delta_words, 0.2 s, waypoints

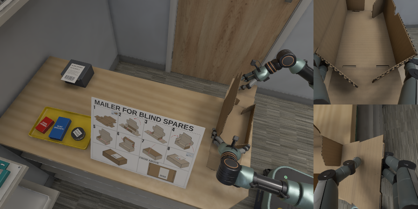R 442 867 664, -68 71 -15, 22 39 90, 18, tips 0 -16 144, 12 21 147, -12 17 146. L 337 871 372, 34 56 75, 91 1 -42, 126, tips 0 79 143, 12 -79 143, -12 -74 145. Base. Camera 905, 1 84 53, 100 -1 0

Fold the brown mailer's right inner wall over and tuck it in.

R left 1 up 4 near 3 tipaway 6 ccw 4 tipleft 1 open 2t500497501i500497500m500502501 L down 1 away 1 tipaway 0 close 3t500481507i500510504m500519505
